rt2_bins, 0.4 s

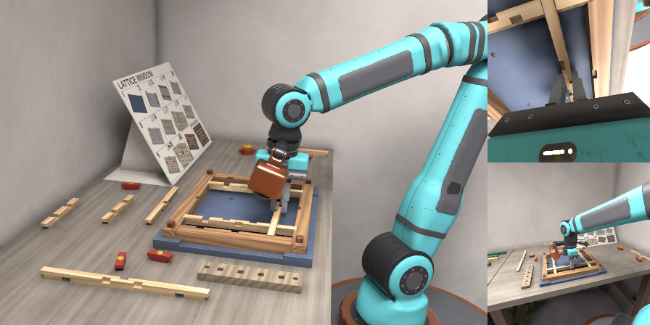R 372 121 838, 0 1 -100, -99 11 0, 13. Camera 398 1089 1264, 5 -95 -32, -100 -7 4

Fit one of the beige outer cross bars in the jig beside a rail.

0 128 128 127 128 128 128 201
